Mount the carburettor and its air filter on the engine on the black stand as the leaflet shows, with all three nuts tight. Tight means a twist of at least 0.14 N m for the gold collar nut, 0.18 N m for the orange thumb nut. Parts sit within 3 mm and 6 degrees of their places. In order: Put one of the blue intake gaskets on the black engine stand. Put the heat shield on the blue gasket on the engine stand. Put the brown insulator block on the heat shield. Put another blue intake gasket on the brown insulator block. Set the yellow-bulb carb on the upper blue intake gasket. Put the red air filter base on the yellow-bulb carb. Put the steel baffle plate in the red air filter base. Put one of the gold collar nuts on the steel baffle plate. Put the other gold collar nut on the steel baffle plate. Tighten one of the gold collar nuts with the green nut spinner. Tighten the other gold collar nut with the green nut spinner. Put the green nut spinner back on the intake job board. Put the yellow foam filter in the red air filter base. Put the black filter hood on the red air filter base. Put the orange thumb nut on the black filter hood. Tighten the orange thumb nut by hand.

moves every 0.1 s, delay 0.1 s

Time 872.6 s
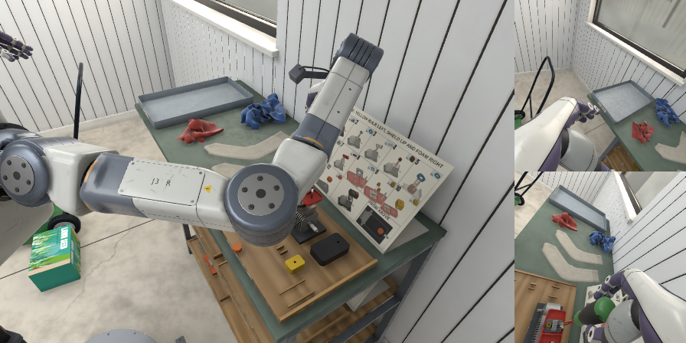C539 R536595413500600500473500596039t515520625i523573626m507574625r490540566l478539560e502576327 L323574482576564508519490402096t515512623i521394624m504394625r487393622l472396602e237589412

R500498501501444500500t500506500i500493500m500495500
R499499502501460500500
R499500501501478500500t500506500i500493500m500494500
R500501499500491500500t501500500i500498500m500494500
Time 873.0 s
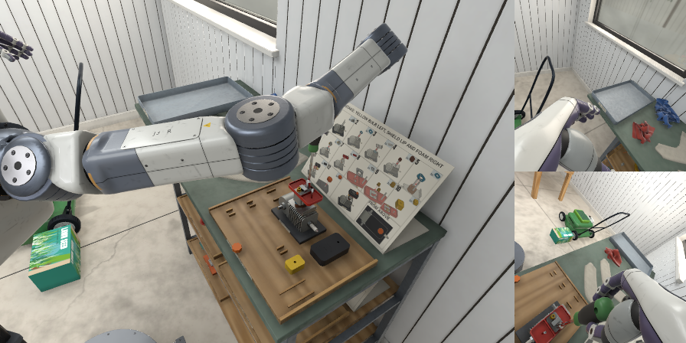C539 R536594413500600500420500560030t515524625i524569626m507569626r490540566l478539560e502558343 L323574482576564508519489402096t515512623i521394624m504394625r487393622l472396602e237589412

Rt501502499i500496499m500499499
Rt501508498i500494498m499498499r500500499l501500499
Rt501515497i499493498m499497498r500500497l501500497
R500500501500501500500t501515497i499492498m500496499
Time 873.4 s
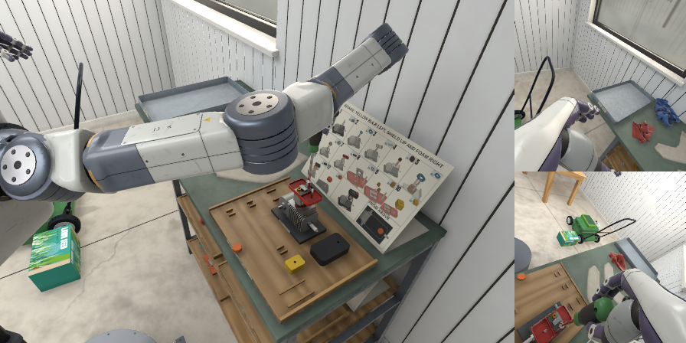C539 R536594413500600501418500557028t515524624i524567626m506566625r490540565l479539559e502557346 L323574482576564508519490402096t515512623i521394624m504394625r487393622l472396602e237589412

R500500500500517500500r500500497l501500497
R500500499500541500500i499491498m500496499r500500497
R500501498500558500500r500500497l500500498
R500500499501562500500t502514496i498490497m500495498r500500497l500500498
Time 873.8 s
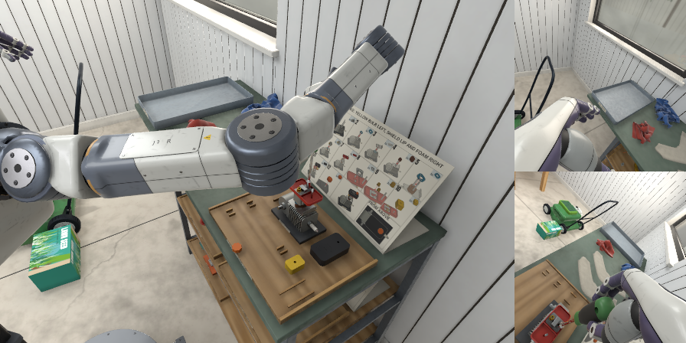C539 R536594413500600499433501574026t514526624i525567626m506566625r490540562l479539556e503561338 L323574482576564508519489402096t515512623i521394624m504394625r487393622l472396602e237589412

R501500501501562500500r500500497l500500498
R501500503501561500500l500501498e494536478
R500500502500562500500i498491498r500501498l500501498
R500500500500562500500
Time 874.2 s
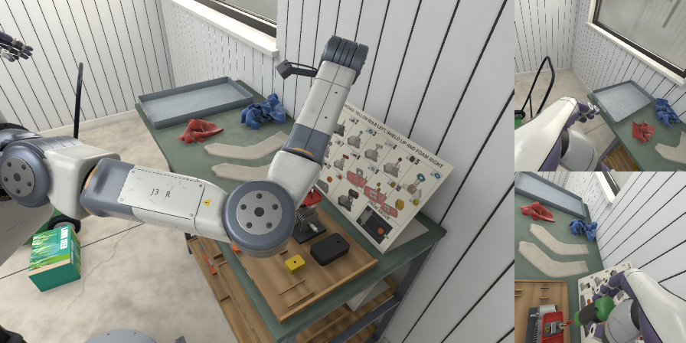C539 R536595413500600500509500600026t514525624i524567625m506565624r490540559l479540553e501580324 L323574482576564508519490402096t515512623i521394624m504394625r487393622l472396602e237589412

R500500499500562500500
R501500500500563500500r499501499l500501499
R500500500500564500500
R500500501500565500500
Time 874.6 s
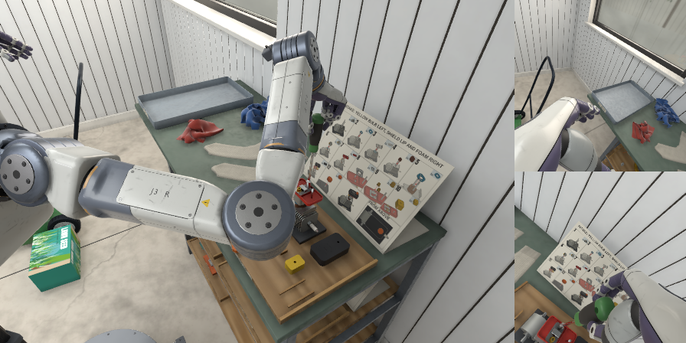C539 R536595412499600500580500560026t514525624i524567626m506565624r490541557l478541552e501580324 L323574482576564508519490402096t515512623i521394624m504394625r487393622l472396602e237589413

R500500500499557499500t502508499i499495499m500498499
R500500500498537499500t500501500i500499500m500499500
R500500499499509500500t500498500i500502500m500502500
R501500499499474501500t500496500i500504500m500504500
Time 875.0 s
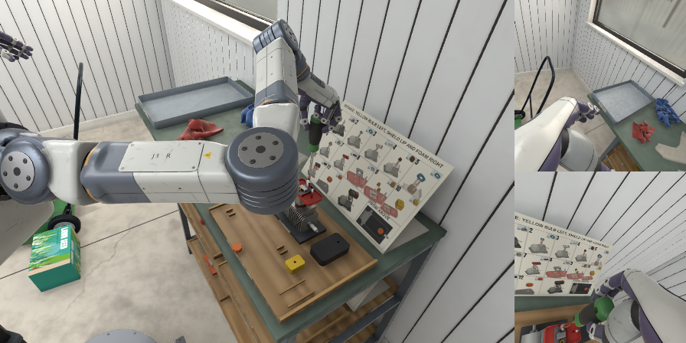C539 R536595413501600501599499489028t514524624i524568626m506566625r490541557l478541551e503566333 L323574482576564508519489402096t515512623i521394624m504394625r487393622l472396602e237589413

R501500499499449501500t500496500i500505500m500505500
R501500499500437500500e494544469
R500500500500435500500t501499500m500503500r500500503l500499501
R500500500500437500500i500501499m500502500r500499504l501498505
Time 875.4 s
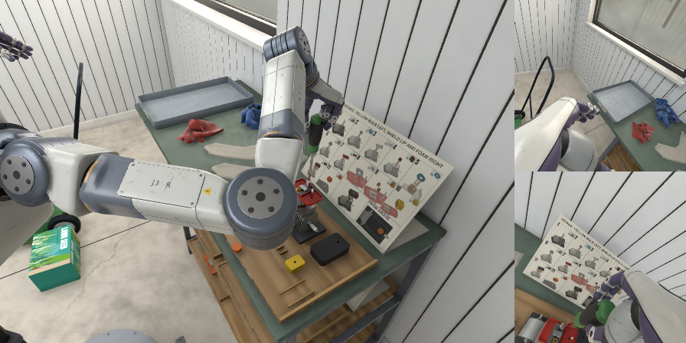C539 R536594413500600500585500552037t514520624i524573626m506571625r490541557l478541551e502577326 L323574482576564508519490402096t515512623i521394624m504394625r487393622l472396602e237589412

R499500501501438500500l500499504
R500500501501438500500r500499505l500499502
R500501500501438500500m500501500r500500504l500500502
R500500500501438500500r500500504
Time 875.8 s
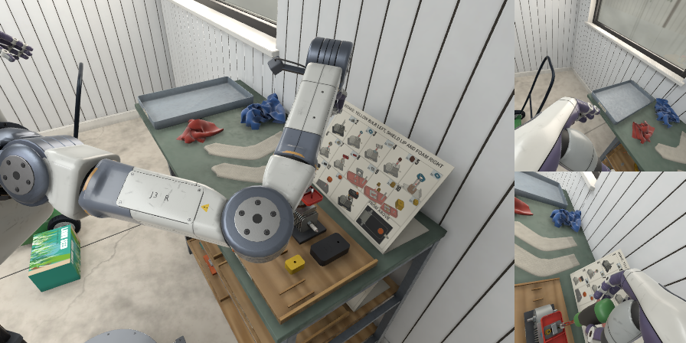C539 R536595413500600499529501596038t515520624i524574625m506572625r490540561l478540555e500582323 L323574482576564508519489402096t515512623i521394624m504394625r487393622l472396602e237589412

R500500500501438500500
R500499500500439500500r500500502l501500502e505446541
R500498500500442500500t500506500i500495500m500495500l501499503
R499499502501457501500t500502500i499500500m500500501
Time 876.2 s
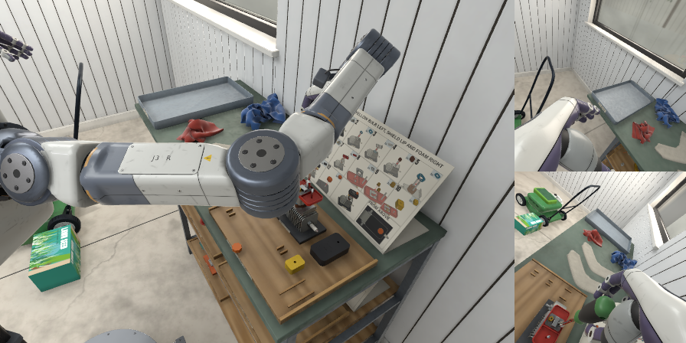C539 R536595412501600500449501586038t515520624i524574625m506573625r490540565l478540558e503566333 L323574482576564508519490402096t515512623i521394624m504394625r487393622l472396602e237589412

R499499502501478501500t500506499i499498500m500498500r500500499l501500500
R500501499499512500500t500504500i500496500m500495500r500501500l500501500
R501501498499541500500i500496500m500495500
R501500497500557500500t500502500i500496500m500495500l500500501
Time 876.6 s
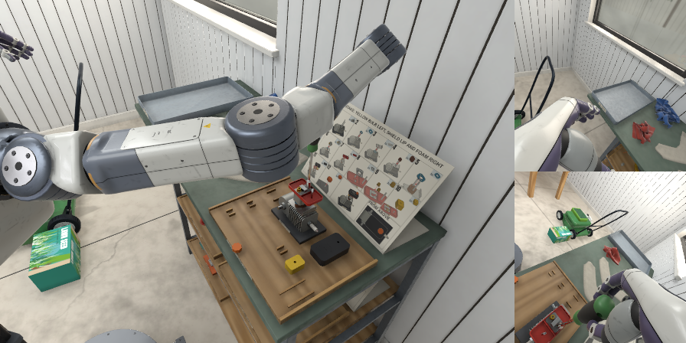C539 R536595413500600499429501571027t515526624i524569625m506568625r490540566l479539559e502559342 L323574482576564508519489402096t515512623i521394624m504394625r487393622l472396602e237589412

R500500499501562500500t501500500i499500500m500499500
R500500502501562499500t501506499i500498500m500498499r500500499l500500499e494551469
R500500503501562499500t502512497i500496499m500496498r500500497l500500497
R500499501500562499500t502513497i500494499m500495498l501500497
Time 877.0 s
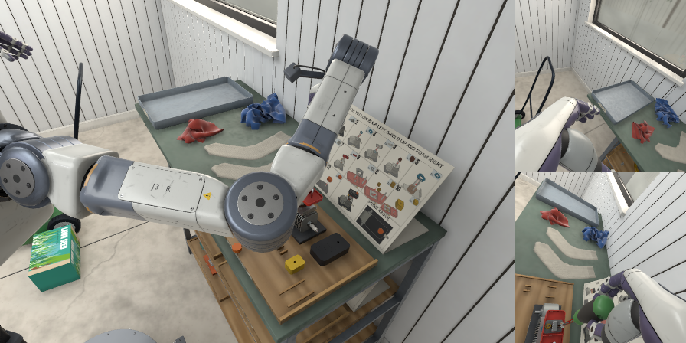C539 R536595413500600500503500600025t515527624i524568625m507566625r490541566l478539559e501578326 L323574482576564508519490402096t515512623i521394624m504394625r487393622l472396602e237589412

R500499500501562500500i499494498m499494498r500500497l501501497
R500499500501563500500t501512497i499492498m499493498r500500497
R500499500500563500500r500500497l500500498
R500499500499564500500t501513497r500500497l500500498
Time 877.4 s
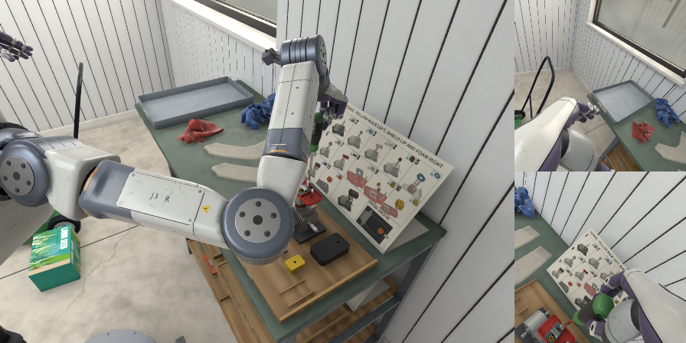C539 R536595412499600500569500572023t515529624i524568625m506566625r490541562l479540556e500583323 L323574482576564508519490402096t515512623i521394624m504394625r487393622l472396602e237589412

R500499501499564500500t501512497
R500499500499553499500t501506498i499497499m500497499r500500499
R500499500499534499500t501500500i500501500m500501500r500500502l500500501e502472523
R500499499499502500500t500498500i500503500m500503500
